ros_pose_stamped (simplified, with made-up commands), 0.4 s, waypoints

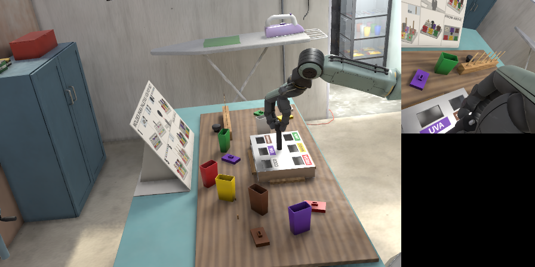R 572 -273 152, 1 0 -100, 34 -94 0, 17, tips 20 38 148, 31 74 150, 8 75 150, -13 51 68. Base. Camera 986 843 724, -12 -89 -44, -97 19 -12
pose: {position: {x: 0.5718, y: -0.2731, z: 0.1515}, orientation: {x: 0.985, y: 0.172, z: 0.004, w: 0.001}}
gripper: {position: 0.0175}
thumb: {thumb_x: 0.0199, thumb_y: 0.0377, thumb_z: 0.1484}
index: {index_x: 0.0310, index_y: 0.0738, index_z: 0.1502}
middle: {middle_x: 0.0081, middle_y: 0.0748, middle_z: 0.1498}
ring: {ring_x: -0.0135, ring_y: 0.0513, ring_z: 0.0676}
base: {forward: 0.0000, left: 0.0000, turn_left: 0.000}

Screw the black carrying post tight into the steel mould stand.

pose: {position: {x: 0.5718, y: -0.2731, z: 0.1515}, orientation: {x: 0.990, y: -0.139, z: 0.003, w: 0.001}}
gripper: {position: 0.0027}
thumb: {thumb_x: 0.0218, thumb_y: 0.0582, thumb_z: 0.1422}
index: {index_x: 0.0287, index_y: 0.0619, index_z: 0.1462}
middle: {middle_x: 0.0071, middle_y: 0.0645, middle_z: 0.1458}
ring: {ring_x: -0.0134, ring_y: 0.0505, ring_z: 0.0680}
base: {forward: -0.0002, left: 0.0000, turn_left: 0.000}
